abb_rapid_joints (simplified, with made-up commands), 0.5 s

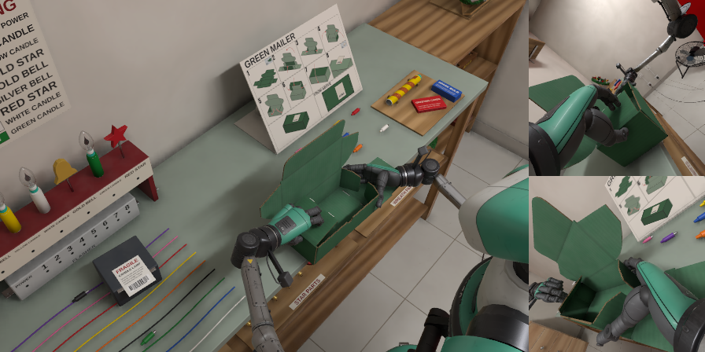R joints -5 13 29 101 100 -65 6, 453 -282 51, 24 97 -9, 97 -24 -3, 96, tips 15 -27 114, 21 121 114, 4 120 116, -13 119 114, -27 114 95. L joints 84 27 -90 74 -29 57 82, 493 -72 99, -6 -55 -83, 35 77 -54, 45, tips 16 -18 124, 23 -78 125, 6 -77 124, -10 -40 64, -21 -39 58. Torso joints 220. Base. Camera 221 587 1142, 33 -55 -76, -86 -51 0
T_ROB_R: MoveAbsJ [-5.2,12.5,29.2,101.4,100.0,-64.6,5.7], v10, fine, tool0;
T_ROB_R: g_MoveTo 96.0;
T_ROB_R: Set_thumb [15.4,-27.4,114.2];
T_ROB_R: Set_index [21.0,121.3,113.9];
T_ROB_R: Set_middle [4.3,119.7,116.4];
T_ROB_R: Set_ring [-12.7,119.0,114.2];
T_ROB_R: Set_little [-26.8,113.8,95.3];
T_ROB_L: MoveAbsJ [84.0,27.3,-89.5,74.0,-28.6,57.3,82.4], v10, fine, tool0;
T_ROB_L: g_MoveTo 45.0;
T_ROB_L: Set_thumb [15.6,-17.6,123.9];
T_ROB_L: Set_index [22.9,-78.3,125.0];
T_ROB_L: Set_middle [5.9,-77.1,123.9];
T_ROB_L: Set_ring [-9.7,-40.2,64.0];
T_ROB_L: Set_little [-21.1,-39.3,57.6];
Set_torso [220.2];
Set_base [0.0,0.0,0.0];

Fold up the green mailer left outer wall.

T_ROB_R: MoveAbsJ [-4.6,12.1,29.0,99.6,100.9,-65.1,5.2], v20, fine, tool0;
T_ROB_R: Set_thumb [15.0,-28.2,113.9];
T_ROB_R: Set_index [21.2,122.3,113.5];
T_ROB_R: Set_middle [4.3,120.7,116.4];
T_ROB_R: Set_ring [-12.8,118.7,114.3];
T_ROB_R: Set_little [-28.1,113.7,95.4];
T_ROB_L: MoveAbsJ [95.8,24.4,-99.9,80.0,-39.8,49.3,98.1], v100, fine, tool0;
T_ROB_L: g_MoveTo 68.5;
T_ROB_L: Set_thumb [14.7,-5.1,124.5];
T_ROB_L: Set_index [24.2,-89.5,125.1];
T_ROB_L: Set_middle [5.9,-85.1,125.3];
T_ROB_L: Set_ring [-9.7,-40.2,66.1];
T_ROB_L: Set_little [-21.1,-39.3,59.5];
Set_base [0.0,0.1,0.0];
